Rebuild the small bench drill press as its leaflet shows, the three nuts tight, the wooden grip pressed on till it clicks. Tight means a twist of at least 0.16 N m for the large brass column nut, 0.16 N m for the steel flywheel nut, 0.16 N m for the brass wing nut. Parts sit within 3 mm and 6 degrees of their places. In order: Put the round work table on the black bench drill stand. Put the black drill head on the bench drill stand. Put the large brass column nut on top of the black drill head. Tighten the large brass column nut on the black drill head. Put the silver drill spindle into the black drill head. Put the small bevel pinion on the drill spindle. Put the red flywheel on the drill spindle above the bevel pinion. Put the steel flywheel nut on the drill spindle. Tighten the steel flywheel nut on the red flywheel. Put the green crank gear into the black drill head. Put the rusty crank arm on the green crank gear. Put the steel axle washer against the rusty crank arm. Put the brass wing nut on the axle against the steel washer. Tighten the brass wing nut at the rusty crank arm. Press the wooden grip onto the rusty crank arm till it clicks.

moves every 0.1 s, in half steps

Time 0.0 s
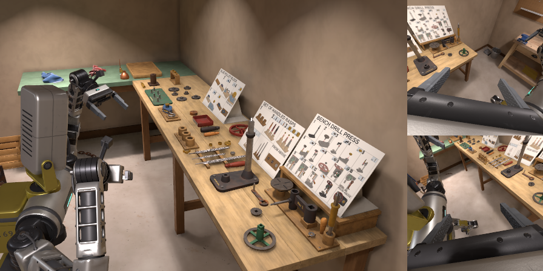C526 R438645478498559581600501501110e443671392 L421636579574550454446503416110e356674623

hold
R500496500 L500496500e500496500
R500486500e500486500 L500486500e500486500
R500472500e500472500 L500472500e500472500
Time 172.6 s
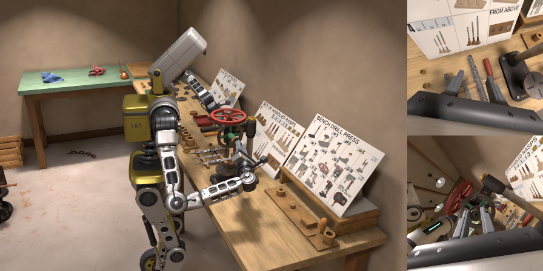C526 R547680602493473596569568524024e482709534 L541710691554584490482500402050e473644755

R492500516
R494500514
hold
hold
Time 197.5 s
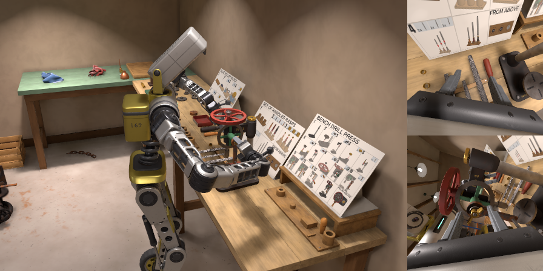C526 R544681605465500594554582520055e507666511 L541709691554584490482500402062e469656755

R500500500540500391500
R500500500540500391500
R500500500540500393500e494516502
R500500500540500393500
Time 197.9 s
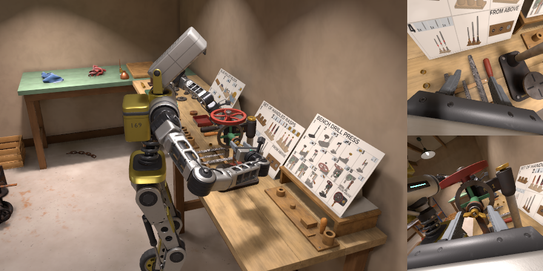C526 R544681605466500594594509534055e505670512 L541709691554584490482500402062e469656755

R500500500538500393500
R500500500538500393500
R500500502540498391500e496520506
R500500502540498391500
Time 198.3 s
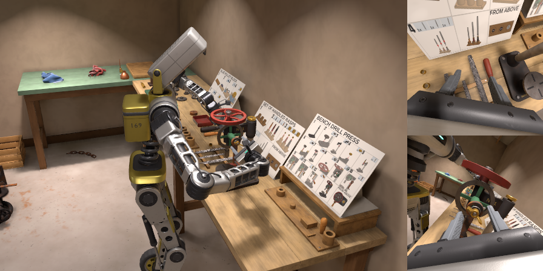C526 R544681606465500594566429525055e504675513 L541709691554584490482500402062e469656755

R500500500538500395500
R500500500527500426500
R500500500511500468500
hold
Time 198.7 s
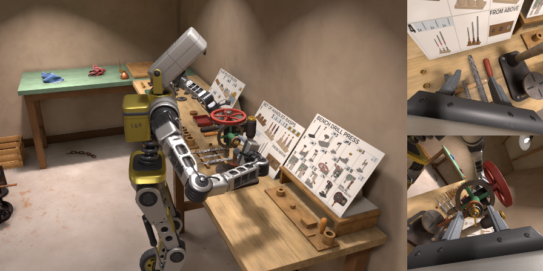C526 R544681605466501594529405511055e503679514 L541709691554584490482500402062e469656755

hold
R500500500500500502460
R500500500500500500460
R500502500500500500460
R500500500500500500491
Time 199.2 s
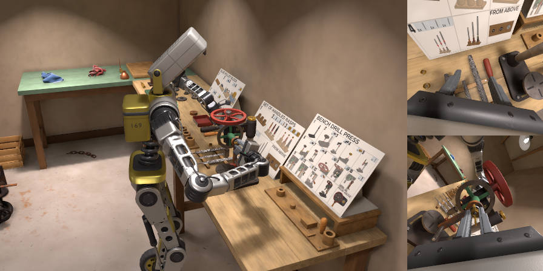C526 R544681605466500594529405511017e503679514 L541709691554584490482500402062e469656755

R500500500500500502492
R500500500489500532492
R500500500471500577500
R500500500462500601500e510470492
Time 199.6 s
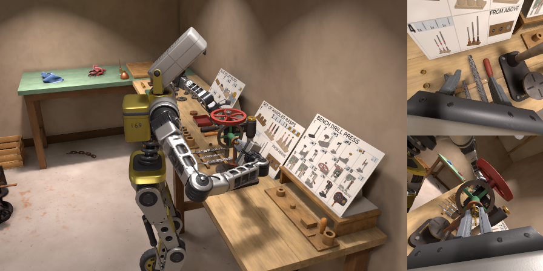C526 R544681605466500594554418520017e503677514 L541709691554584490482500402062e469656755

R500500500462500607500
R500500500460500607500
R500500500460500607500
R500498500460502609500
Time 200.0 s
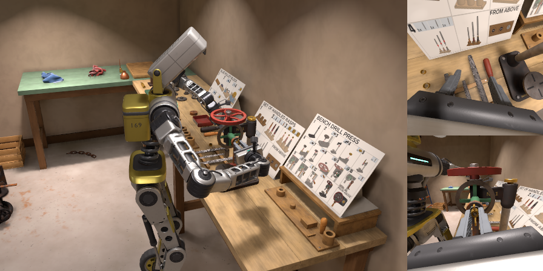C526 R544681605465500594593490535017e505672512 L541709691554584490482500402062e469656755

R502498500460502609500
R502498502460502607500e508478496
R502498502460502607500
R502500502460502607500
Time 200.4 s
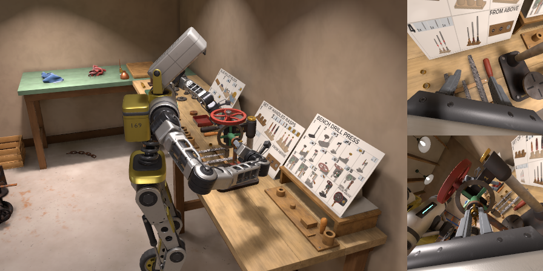C526 R544681605465500594567570525017e506668512 L541709691554584490482500402062e469656755

R504500502460502607500
R504500502460502609500e508478498
R504500502458502609500
R504500502458502607500
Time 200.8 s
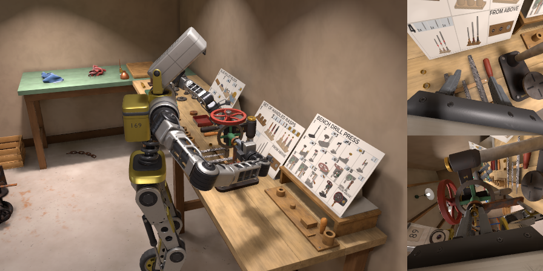C526 R544681605465500594493600498017e508663511 L541709691554584490482500402062e469656755

R504502502460502607500
R504502502460502607500
R504502502458502607500
R504502502458502607500
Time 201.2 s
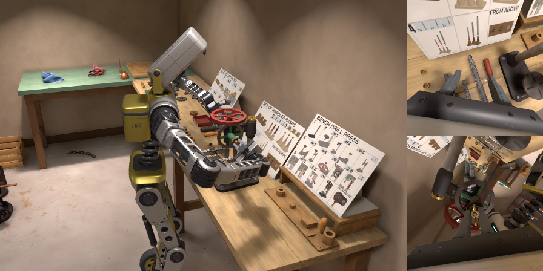C526 R544680605465500594424559472017e509661511 L541709691554584490482500402062e469656755

R502504502458502607500e506482500
R502504502460500607500
R502504502460500609500
R502504500458500609500
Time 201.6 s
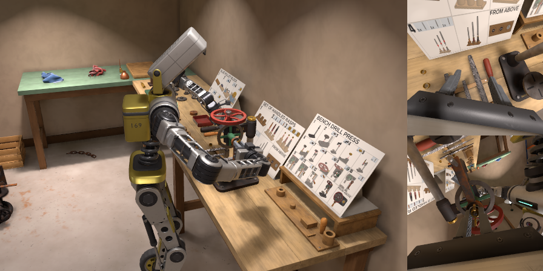C526 R544680606465500594409476466017e510657511 L541709691554584490482500402062e469656755

R500504500458500607500
R500504500458502607500e504480500
R500504500458502607500
R500502500460500607500
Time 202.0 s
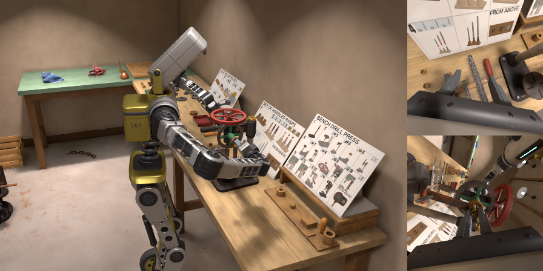C526 R544681606466500594458411485017e511654512 L541709691554584490482500402062e469656755

R500502500460500607500
R500502500471500577500
R500502500489500532500
hold
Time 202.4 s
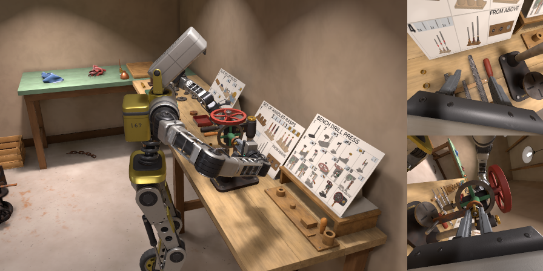C526 R544681606465500594511401504017e512652512 L541709691554584490482500402062e469656755

hold
R500502500500500500537
hold
hold
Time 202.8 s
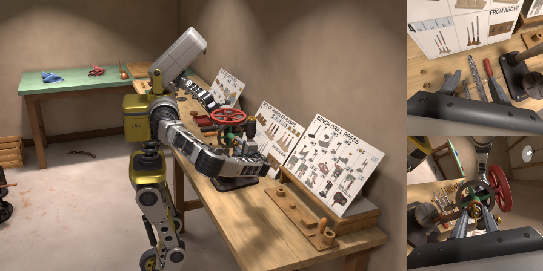C526 R544681606465500594512401504047e512652512 L541709691554584490482500402062e469656755

R500498500500500498500
R500498500504500484500
R500498500519500446500
R498500500534500409500e496508498
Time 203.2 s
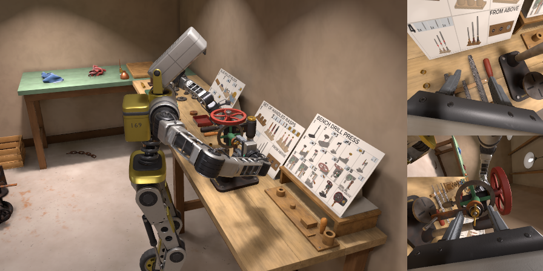C526 R544681606466501594493400498054e512653512 L541709691554584490482500402062e469656755

R500502500540500395500
R500500500540500393500
R500500500538500391500
R500500500538500391500
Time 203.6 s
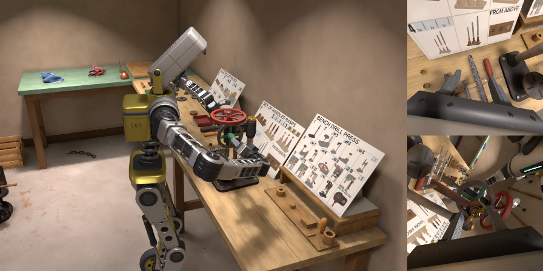C526 R544681606466500594425440473054e511656511 L541709691554584490482500402062e469656755

R500500500540498393500
R500500500540498393500
R500500500540500391500e498508500
R500500500540500391500
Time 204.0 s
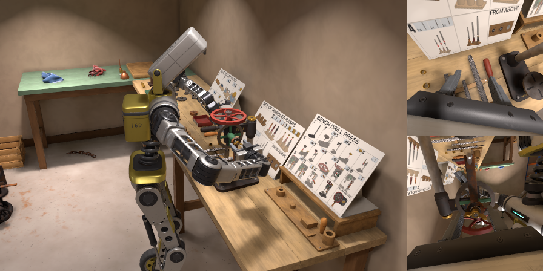C526 R544681606465500594409523466054e510659511 L541709691554584490482500402062e469656755

R500500500540500393500
R500500500540500393500
R500500500540500393500
R500500500538500393500
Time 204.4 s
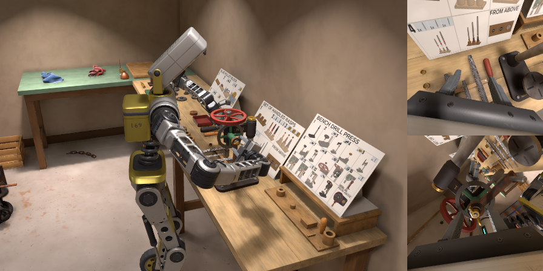C526 R544681606465500594458589484054e508662511 L541709691554584490482500402062e469656755

R500500500540500393500
R500500500540500391500e494512500
R500500500540500391500
R500500500540500393500
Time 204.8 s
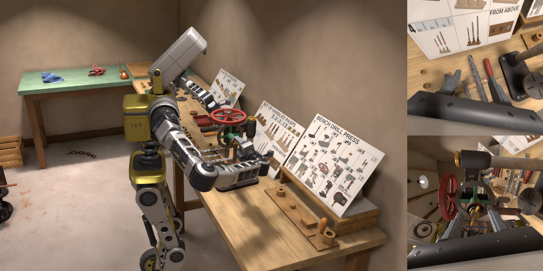C526 R544681606465500594537592513054e507666511 L541709691554584490482500402062e469656755

R500502500540500393500
R500500500540500393500e496514502
R500500500538500393500
R500500500538500391500
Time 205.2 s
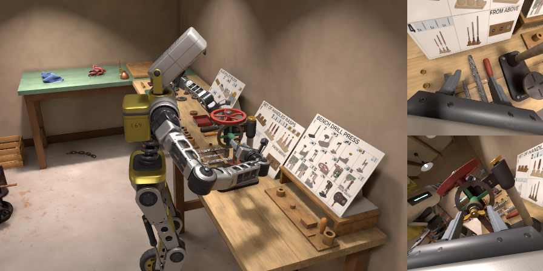C526 R544681606466500594590530532054e506669512 L541709691554584490482500402062e469656755

R500500500540498391500
R500500502540498393500
R500500502540500393500e494518504
R498500500540500393500
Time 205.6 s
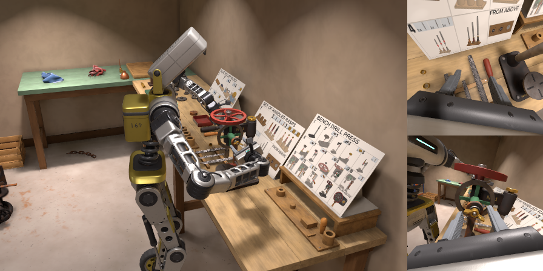C526 R544681606466500594579446529054e504674513 L541709691554584490482500402062e469656755

R500500498540500393500
R500500500534500405500
R500500500519500446500
hold
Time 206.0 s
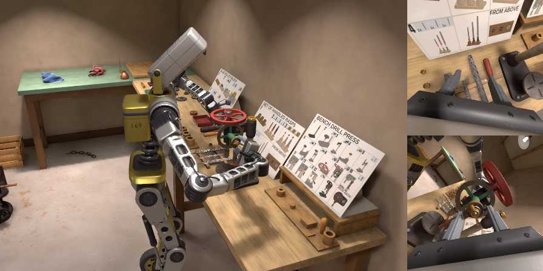C526 R544681606466500594529405511054e503679514 L541709691554584490482500402062e469656755

R500500500
hold
R500500502500500500460
R500500500500500500460
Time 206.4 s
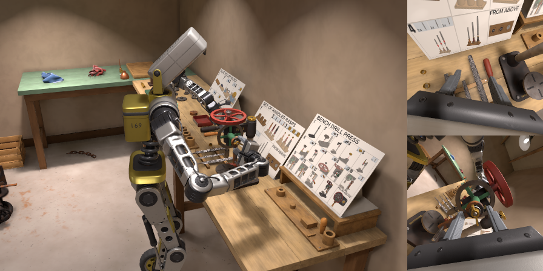C526 R544681606466500594529405511036e503679514 L541709691554584490482500402062e469656755

R500500500500500500464
hold
R500500500494500514500
R500500500479500554500
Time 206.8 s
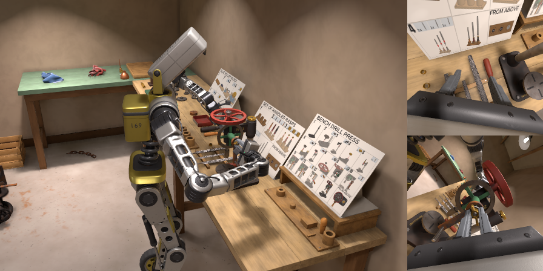C526 R544681606466500594532406512017e503679514 L541709691554584490482500402062e469656755

R500500500468500591500e510472492
R500500500462500605500
R500500500460500607500
R500500500460500609500
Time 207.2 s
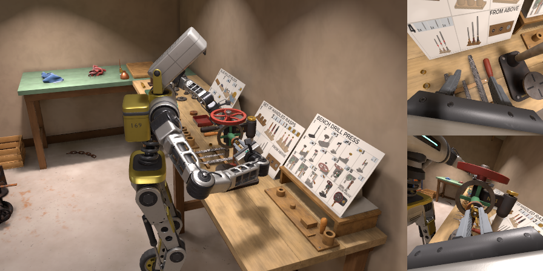C526 R544681606465500594585459532017e505673513 L541709691554584490482500402062e469656755

R502500500460502609500
R502500500460502607500
R502500500460500607500
R502500500460502609500e508474496
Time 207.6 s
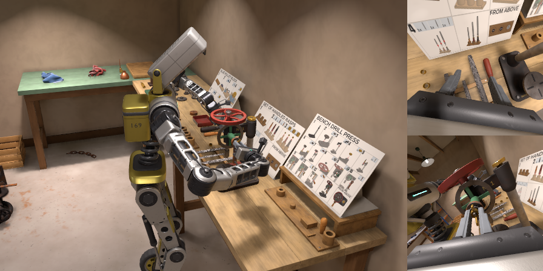C526 R544681606465500594585543532017e506670512 L541709691554584490482500402062e469656755

R502500500458502607500
R502500500460500607500
R504500500460502607500
R504500500458502607500
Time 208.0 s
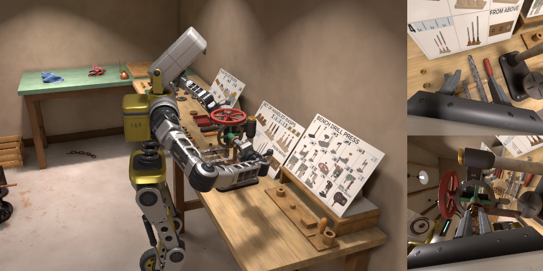C526 R544681606465500594524597509017e507665511 L541709691554584490482500402062e469656755

R504500502458502609500
R504502502458502609500
R504502500460502607500e506480498
R504502500460502607500
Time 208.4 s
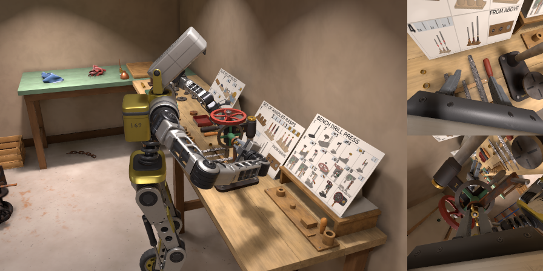C526 R544680606465499594446582480017e509662511 L541709691554584490482500402062e469656755

R504502500458502607500
R502502500458502607500
R502502500458500607500
R502504500460500609500
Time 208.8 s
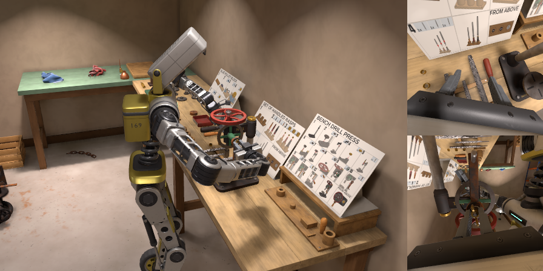C526 R544680606465500594407509465017e510659511 L541709691554584490482500402062e469656755

R502504500460500609500e508482502
R502504500460500607500
R502504500458500607500
R500502500458500609500
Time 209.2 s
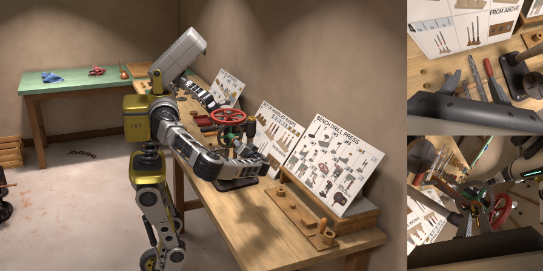C526 R544680606465500594434429475017e511655512 L541709691554584490482500402062e469656755

R500502500458502609500
R500502500460500607500
R500502500466500593500e508482504
R500502500479500554500
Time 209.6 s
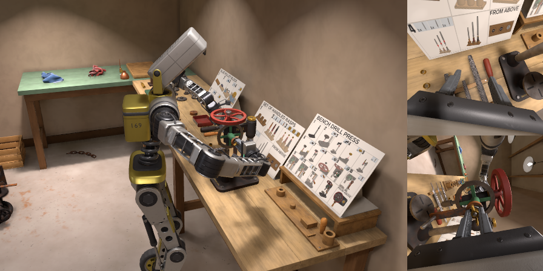C526 R544681606465500594504400501017e512652512 L541709691554584490482500402062e469656755

hold
hold
hold
hold
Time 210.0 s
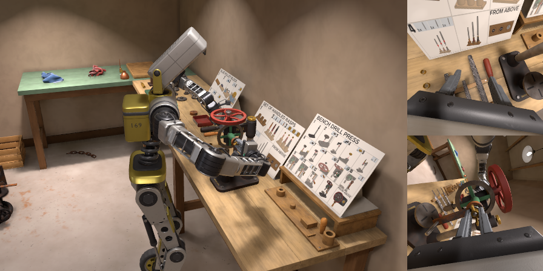C526 R544681606465500594512401504017e513651512 L541709691554584490482500402062e469656755

R500502500500500500537
hold
hold
R500498500
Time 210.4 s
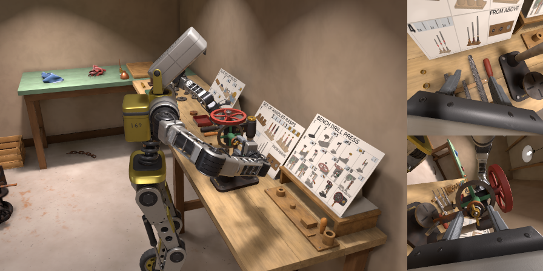C526 R544681606465500594512401504054e513652512 L541709691554584490482500402062e469656755

R500498500508500478500
R500498500523500436500
R500500500534500405500
R500500500538500395500
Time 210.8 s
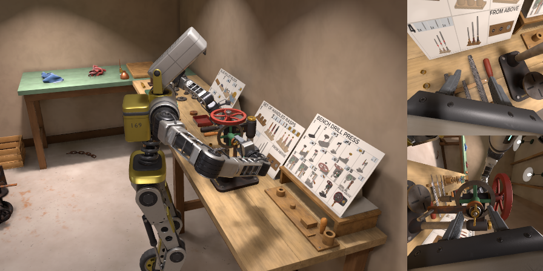C526 R544681606465500594471405489054e512653512 L541709691554584490482500402062e469656755

R500502500540500393500
R500500500540500391500
R500500500538500391500e494512498
R500500500538500393500
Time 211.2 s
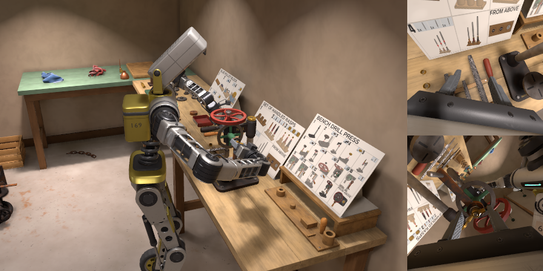C526 R544681606466501594413463468054e510657511 L541709691554584490482500402062e469656755

R500500500540498393500
R500500500540498393500
R500500500540500393500e496506498
R500500500540500393500
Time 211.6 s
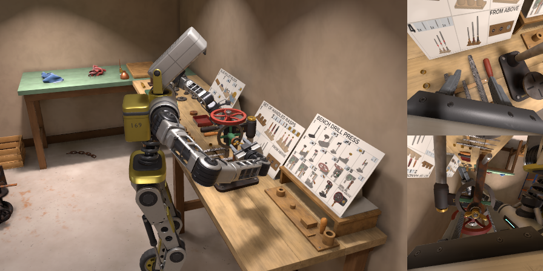C526 R544681606465500594417546469054e509660511 L541709691554584490482500402062e469656755

R500500500540500393500
R500502500540500393500
R500500500538500393500
R500500500538500393500
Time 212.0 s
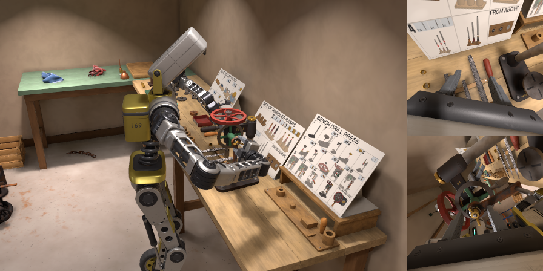C526 R544681606465500594479598492054e508663511 L541709691554584490482500402062e469656755

R500500500540500391500
R500500500540500391500
R500500500540500393500e496512502
R500500500540500393500
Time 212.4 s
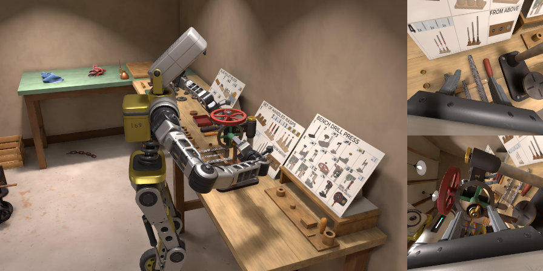C526 R544681606466500594557580521054e507667512 L541709691554584490482500402062e469656755

R500500500540500393500
R500500500538498393500
R500500500538498393500
R500500500540500393500e496516504
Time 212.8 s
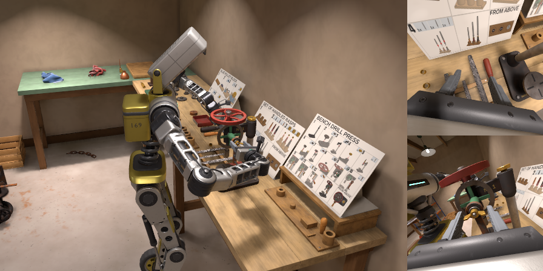C526 R544681606465501594594506535054e505671512 L541709691554584490482500402062e469656755

R500500500540500393500
R500498500540500391500
R500500502540500393500
R500500500540498393500
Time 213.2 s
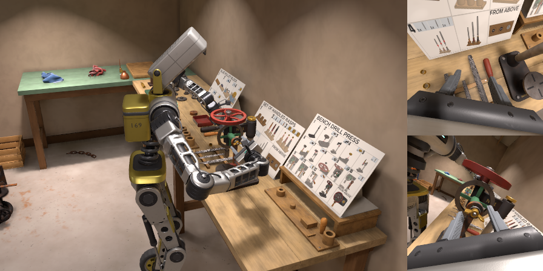C526 R544681606466500594565427523054e504676514 L541709691554584490482500402062e469656755

R500500500531498413500e496516506
R500500500515500456500
hold
hold
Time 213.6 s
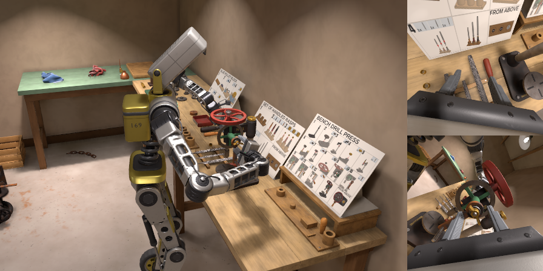C526 R544681606465501594530405512054e503678514 L541709691554584490482500402062e469656755

R500500500500500500460
R500500500500500500460
R500500500500500500461
hold
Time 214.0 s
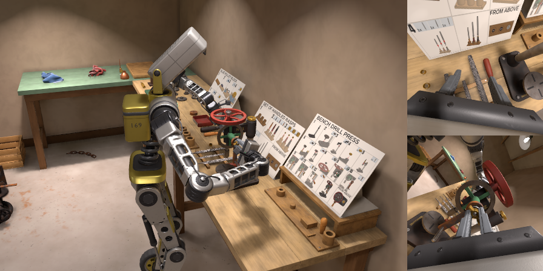C526 R544681606465501594530405512017e503678514 L541709691554584490482500402062e469656755

hold
hold
R500500500498500506500
R500500500485500542500
R500500500469500583500
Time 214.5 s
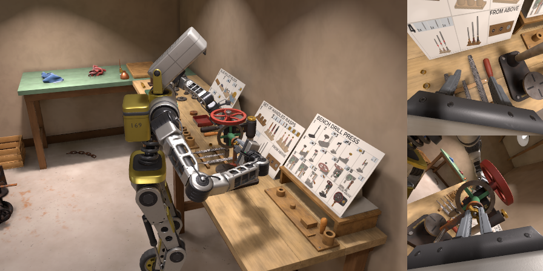C526 R544681606465501594542411516017e504677514 L541709691554584490482500402062e469656755

R500500500462502603500
R500500500460502607500
R500500500460500607500e508474492
R500500500460502607500
